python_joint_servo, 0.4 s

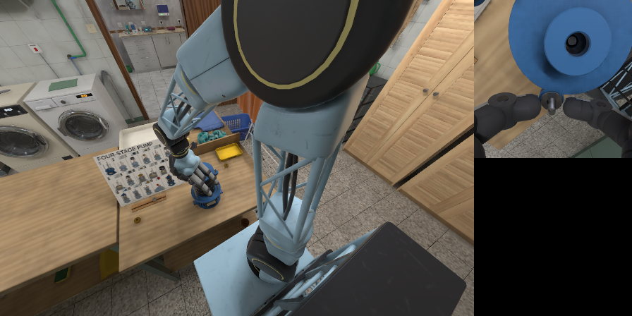R joints -30 2 -12 132 0 46 158, 458 130 1048, -1 -1 -100, -77 -63 1, 22, tips 0 -24 158, 30 107 170, 0 21 159, -30 107 170. Torso joints 481. Base. Camera 8 163 1632, 58 -35 -73, -51 -86 0
arm.servo_j([-0.516, 0.040, -0.202, 2.310, 0.007, 0.803, 2.766])
arm.gripper.move(0.022)
arm.move_thumb(0.000, -0.024, 0.158)
arm.move_index(0.030, 0.107, 0.170)
arm.move_middle(0.000, 0.021, 0.159)
arm.move_ring(-0.030, 0.107, 0.170)
torso.move(0.481)
base.move(0.000, 0.000, 0.000)

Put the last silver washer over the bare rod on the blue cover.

arm.servo_j([-0.517, 0.019, -0.201, 2.296, 0.001, 0.838, 2.772])
arm.gripper.move(0.024)
arm.move_thumb(0.000, -0.026, 0.158)
arm.move_index(0.030, 0.123, 0.158)
arm.move_middle(0.000, 0.022, 0.159)
arm.move_ring(-0.030, 0.123, 0.158)
